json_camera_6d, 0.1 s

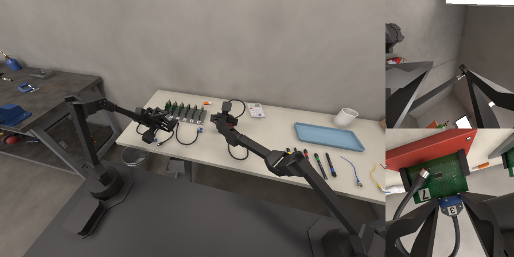R 195 -87 909, 23 -43 88, -97 -18 16, 34. L -89 -43 599, 64 -5 -77, -68 -51 -53, 55. Camera 659, 0 -71 -71
{"right": {"position": [0.195, -0.087, 0.909], "rotation": [-0.086, 0.886, 0.455, -0.971, -0.178, 0.163], "gripper": 0.034}, "left": {"position": [-0.089, -0.043, 0.599], "rotation": [0.362, -0.859, 0.363, -0.677, -0.510, -0.531], "gripper": 0.055}}

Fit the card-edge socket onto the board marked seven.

{"right": {"position": [0.195, -0.087, 0.909], "rotation": [-0.086, 0.886, 0.455, -0.971, -0.178, 0.163], "gripper": 0.024}, "left": {"position": [-0.089, -0.043, 0.599], "rotation": [0.361, -0.859, 0.363, -0.677, -0.509, -0.531], "gripper": 0.055}}
